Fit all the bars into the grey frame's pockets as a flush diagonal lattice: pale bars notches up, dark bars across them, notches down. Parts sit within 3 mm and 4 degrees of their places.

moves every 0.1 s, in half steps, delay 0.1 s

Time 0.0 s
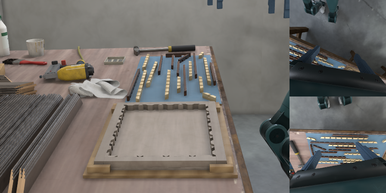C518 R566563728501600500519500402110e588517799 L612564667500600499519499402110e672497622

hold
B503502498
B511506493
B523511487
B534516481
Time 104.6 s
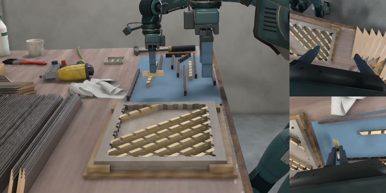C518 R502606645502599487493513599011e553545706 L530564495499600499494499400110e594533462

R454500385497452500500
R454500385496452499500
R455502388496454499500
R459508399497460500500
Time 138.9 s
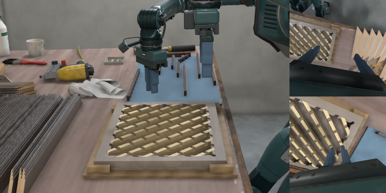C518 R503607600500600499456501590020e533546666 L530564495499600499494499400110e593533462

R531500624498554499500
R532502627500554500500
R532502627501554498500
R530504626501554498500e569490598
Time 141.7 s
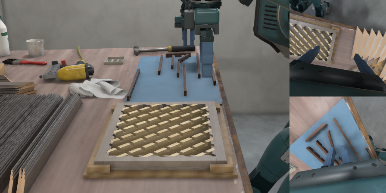C518 R542610766500600500590500456020e608544730 L530564495499600499494499400110e593533462

R498512499
hold
R498504499
hold
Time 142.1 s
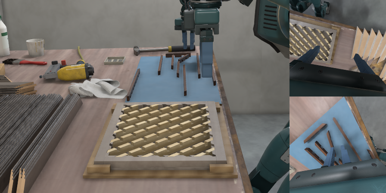C518 R542612766500600500590500456020e607544730 L530564495499600499494499400110e593533462

hold
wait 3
R484508508
R469516514498500499500
R470528513
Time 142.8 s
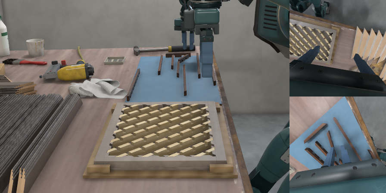C518 R541613766500600500590500456020e605545730 L530564495499600499494499400110e593533462

R484536508
R495540504
R499540502
R499530502
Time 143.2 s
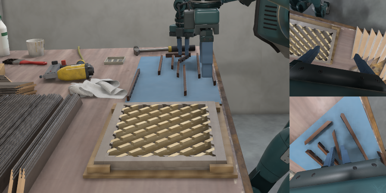C518 R536620768500600499590499456020e598547730 L530564495499600499494499400110e593533462

R498518499500498500500
hold
R500502500
R500500500500500500480
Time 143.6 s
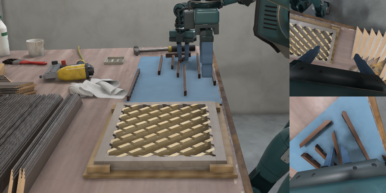C518 R536625768501600499590499457020e596549729 L530564495499600499494499400110e593533462

hold
hold
hold
hold
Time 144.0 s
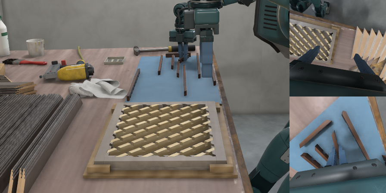C518 R536625768501600499590499457008e596549729 L530564495499600499494499400110e593533462

hold
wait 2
R500482500
R500460497500498500500
R500434477500484500500
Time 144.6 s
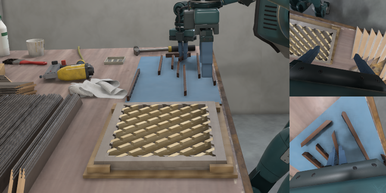C518 R536621768501600499591499458008e598547730 L530564495499600499494499400110e593533462

R499420452501466498500
R501436423500446497500
R501466400498430496500
R498488390499422494500
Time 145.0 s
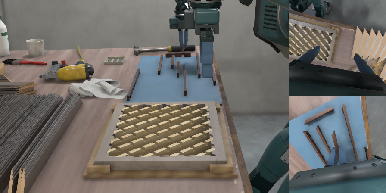C518 R536608755501600500599499487008e605544730 L530564495499600499494499400110e593533462

R497496388499422494500
R497500388500422497500
R500502387501420496500
R499504386501420496500
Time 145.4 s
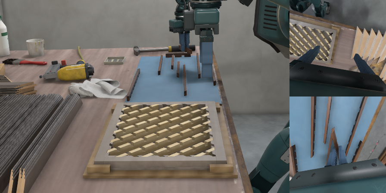C518 R536607731504600503590496544008e609544730 L530564495499600499494499400110e593533462

R496502386501420496500
R496502389501422496500
R498502390501422498500
R498502390501422498500e455504496
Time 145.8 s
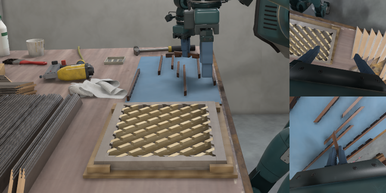C518 R536607707504600507549492587008e605545730 L530564495499600499494499400110e593533462

R496500389502422497500e442504494
R493500390503422500500e436506489
R495500388503422500500e426506484
R496500389503422500500e421506478
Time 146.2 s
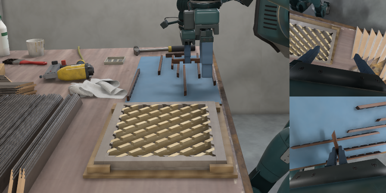C518 R535607683499600510491490599008e593546729 L530564495499600499494499400110e593533462

R496500389503422500500
R496502386502422501500
R495502388502424501500
R495500388502424501500
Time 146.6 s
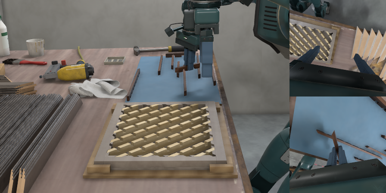C518 R534607658493599510437488577008e574548722 L530564495499600499494499400110e593533462

R496500386502422501500
R496500386500422503500
R496500386500422503500
R497500385500422503500e430496417
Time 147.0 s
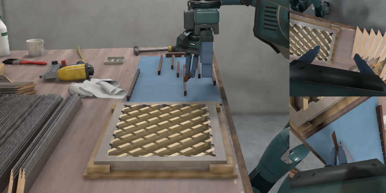C518 R534607634487599505405486528008e555550707 L530564495499600499494499400110e593533462

R497500385499422502500
R499502386499422502500
R499504389499424502500
R497506398499432502500
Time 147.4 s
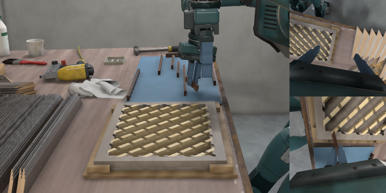C518 R534608609485599496406485470008e541550688 L530564495499600499494499400110e593533462

R499510412499442502500
R500516440497460500500
R499518469497476500500
R498520489
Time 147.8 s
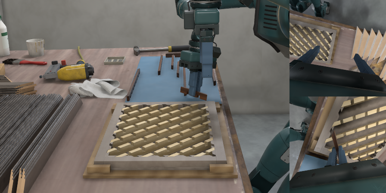C518 R533610592487599490424484437008e535551673 L530564495499600499494499400110e593533462

R500522497
R500520500500500500500
R502514501
R500508500
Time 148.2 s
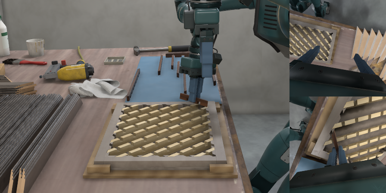C518 R533615591487599489426483435008e535554672 L530564495499600499494499400110e593533462

R500504500
R500502500
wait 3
R499500502
hold
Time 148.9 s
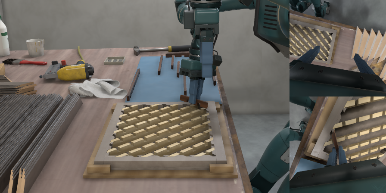C518 R533616591487599489425483436008e535554672 L530564495499600499494499400110e593533462

hold
hold
R502510501498500499500
R505520504497498498500
R503520502
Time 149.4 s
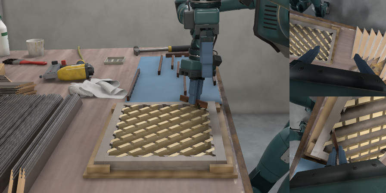C518 R533616591488599489425483436008e535555673 L530564495499600499494499400110e593533462

R502514501
R502508501
R505508504501500498500
R506510505504500495500
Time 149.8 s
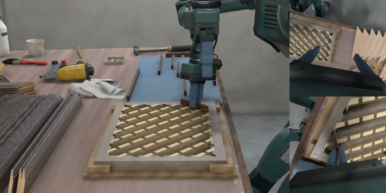C518 R534619592488598487426482435008e536556674 L530564495499600499494499400110e593533462

R508510506506500492500
R505510504511500488500
R503506502512500487500
R502508501512500487500
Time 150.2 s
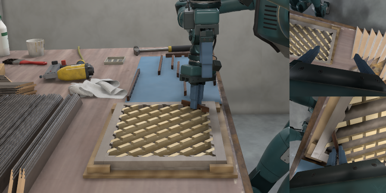C518 R535620592493599491425489435008e535557672 L530565495499600499494499400110e593533462

R500508500512500487500
R500508500507500490500
R500508500
R500510500
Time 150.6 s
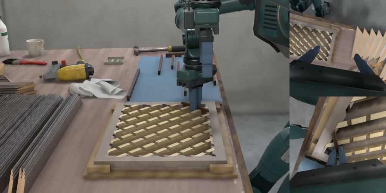C518 R535622592501600499425501434008e534557668 L530564495499600499494499400110e593533462

R500510500
hold
hold
R500502500500500500510
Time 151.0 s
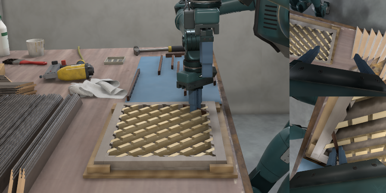C518 R535623592502600499425500434008e535558668 L530564495499600499494499400110e593533462

R500502500500500500509
hold
hold
R500498500
R500482500
